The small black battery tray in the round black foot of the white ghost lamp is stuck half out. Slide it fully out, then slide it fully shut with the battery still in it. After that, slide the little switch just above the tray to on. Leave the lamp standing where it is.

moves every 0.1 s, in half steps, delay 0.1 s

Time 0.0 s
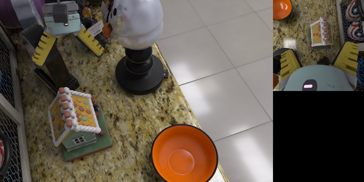C558 R460610332505578437409477465087e496556374

hold
R503502493504498501500
R510504482508494503500
R514504474516492502500
R516506473527492502500
R513504480535496501500
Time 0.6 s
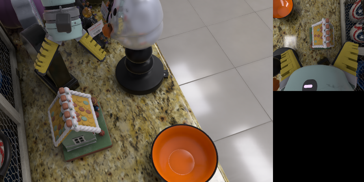C558 R463611327507585447412481458087e496556369

R513504490538502501500
R514504496541506502500
R522506499543504504500
R527506494542500510500
R537510489540496514500e524494456
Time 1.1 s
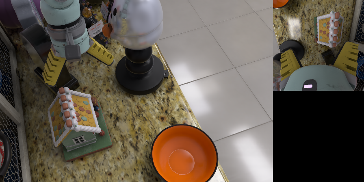C558 R468612325503598481411494455087e498555361

R545512488539494519500e541490448
R551512489538490525500e550490454
R552514495537490531500
R551512503533492534500
R550510507531494532500
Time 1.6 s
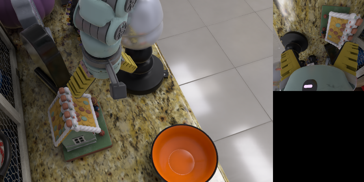C558 R482616323481597514416492446087e510553350

R547510505527496531500
R547510505524494529500
R552512509524488525500
R557516518525484521500
R566522527524480513500
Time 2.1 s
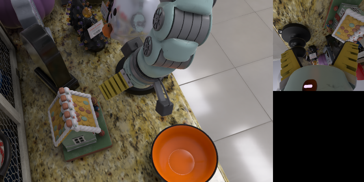C558 R496619326456584533425486436087e518553343

R572526538521474503500
R578530549516466488500
R577530556512462474500
R573526556507462465500
R566518553503462461500
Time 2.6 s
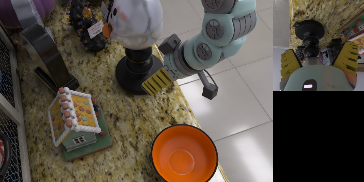C558 R515626338457585530447503415087e525553349

R561512556499460464500e509490588
R554506553495460464500
R541502549491462469500
R528500540486466474500
R517498534483470478500
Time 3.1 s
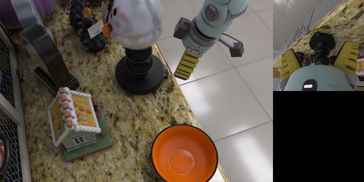C558 R528628351476596513481509402087e526549371

R504498530483474482500
R499496522488482488500
R500496512491490493500
R499498510
hold
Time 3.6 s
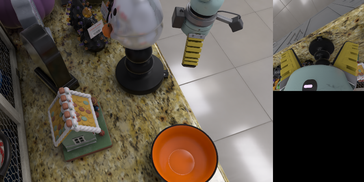C558 R529627356484599501496501400087e523546382

hold
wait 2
R500502498
R500514498e500514500
R500532500e500532502
R500546502e500546502
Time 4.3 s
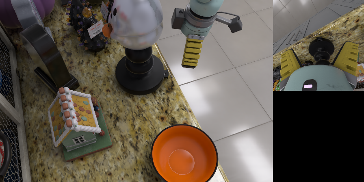C558 R529630356484599501495500400087e523550382

R500548500e500548500
R500544500e500546500
R500534500e500536502
R500518500
hold
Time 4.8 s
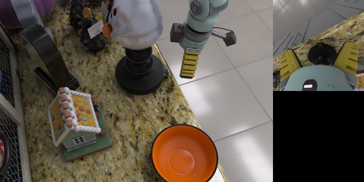C558 R529640356484599501496500400087e523560382

hold
hold
hold
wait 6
R488522500500500500460
R476544499500500500460
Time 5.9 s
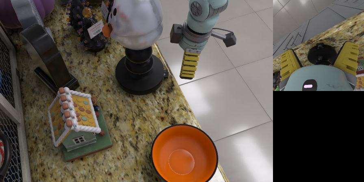C558 R528641356484599501495500400087e522561381

R468554501500500500460
R470550504
R474542504500500498460
R482532503
R488520500
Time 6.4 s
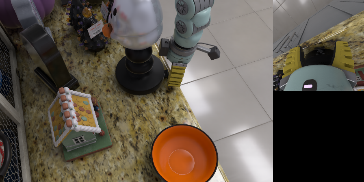C558 R521654356484599501496500400060e517569378

R496512501
R498506500
hold
hold
hold
hold
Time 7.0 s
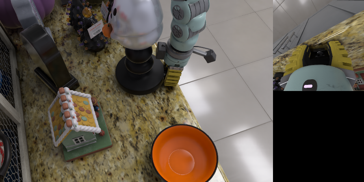C558 R520655356485599501495500400044e516570377

hold
R500500500500500500477
hold
hold
hold
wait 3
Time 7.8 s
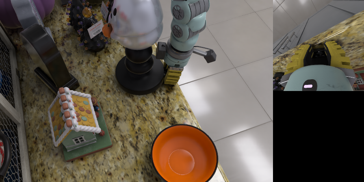C558 R520655356485599501495500400029e516570377

hold
R504502499
R510502499500500500490
R514502498
R518502497
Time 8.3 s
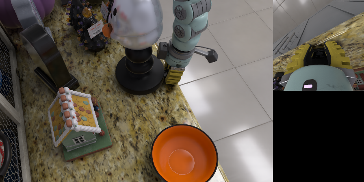C558 R522655356485599501496500400029e517570377

R518502497
R514502498
R508502499
R506502499
hold
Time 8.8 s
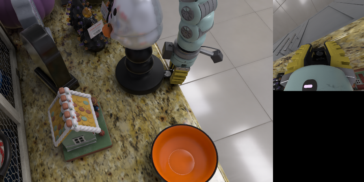C558 R525655356484599501496500400028e518570375

R506502499500500498504
hold
hold
hold
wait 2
R506502499500500500510
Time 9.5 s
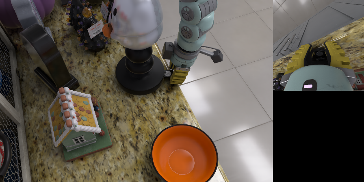C558 R525655356484599501496500400028e518570375

R506502499500500500509
hold
hold
R506500499
R518500495
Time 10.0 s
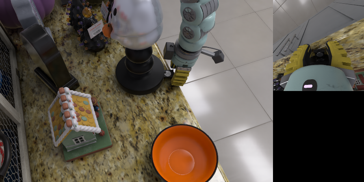C558 R525655356484599501496500400037e519570375

R521500495500500498473
hold
R502500502500500500500
hold
hold
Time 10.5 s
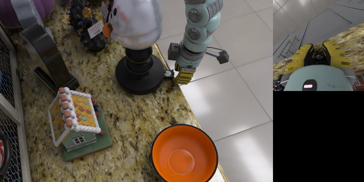C558 R528655355485599500495500400014e520570373

hold
R496500501
R490500501
R482500501
R478500499
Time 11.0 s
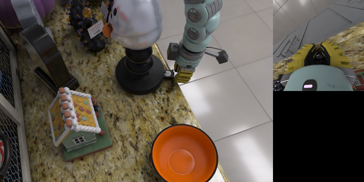C558 R527655356485599501496500400013e519570374

R474500500
R474500502
R476502503
R482502501
R490500499
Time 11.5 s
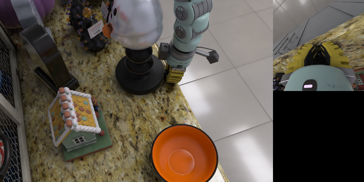C558 R521655356485599501496500400013e516571377

hold
hold
R498496500500500500496
R500494500
R501492504
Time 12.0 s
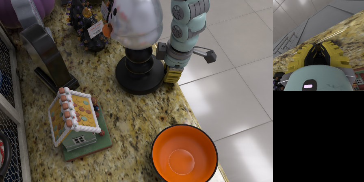C558 R520655356485599500495500400013e516570378

R501494506
R501496510
R499498510
R500500512
R499502510
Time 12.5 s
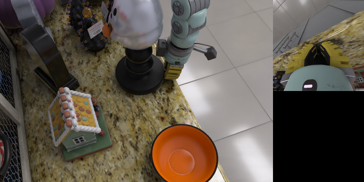C558 R520654358485599501495500400010e517569380

R501500506500500500503
hold
hold
hold
R500500500500500500494
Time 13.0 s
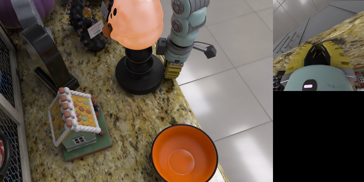C558 R520654359485599501496500400016e517569380

hold
hold
hold
hold
R499500504
hold
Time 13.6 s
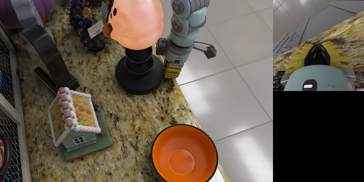C558 R521654358485599500496500400013e517569380

R499502504500500500506
R500502502
hold
hold
hold
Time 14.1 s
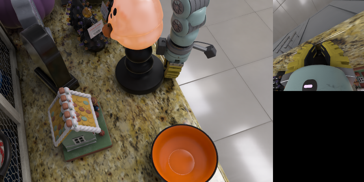C558 R521654359485599500496500400012e517569380

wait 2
R506498501
R516496498500500502540
R532486495500500500540
R544474494500500500540
R548460495500500500540
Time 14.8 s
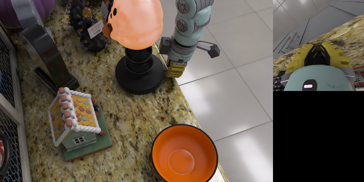C558 R525652358485599501496500400012e520567379

R546450497500500500540
R538448499500500500540
R528454498500500500540
R514474498500500502540
R504492499500500502540
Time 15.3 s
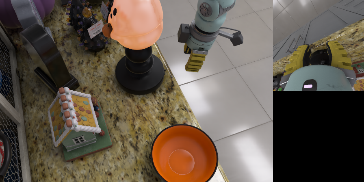C558 R535640358485599501496500400048e526558381

R500500498498500500534
hold
R500500500500500500500
hold
hold
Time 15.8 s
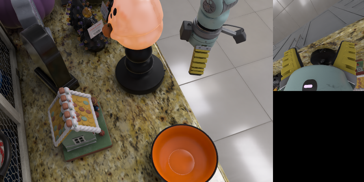C558 R535639358485599500496500400087e526558381

hold
hold
hold
hold
hold
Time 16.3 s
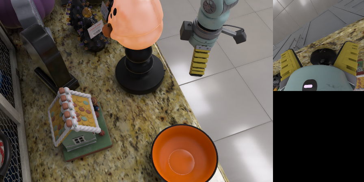C558 R535639358485599500496500400087e526558381

hold
hold
hold
hold
hold
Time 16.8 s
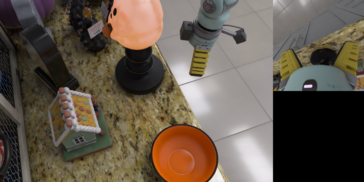C558 R535639358485599500496500400087e526558381

done
